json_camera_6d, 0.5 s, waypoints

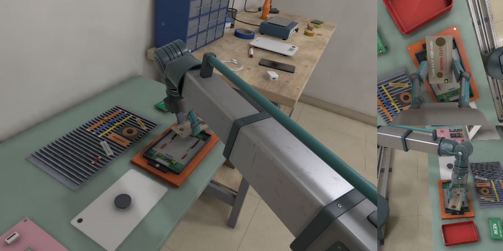R -1 -3 761, 16 65 74, 63 51 -59, 57. Camera 509, 10 -80 -58
{"arm": {"position": [-0.001, -0.003, 0.761], "rotation": [0.758, -0.561, 0.331, 0.632, 0.508, -0.586], "gripper": 0.057}}

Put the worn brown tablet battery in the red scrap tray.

{"arm": {"position": [0.044, -0.046, 0.828], "rotation": [0.969, -0.225, -0.102, 0.052, 0.589, -0.806], "gripper": 0.046}}
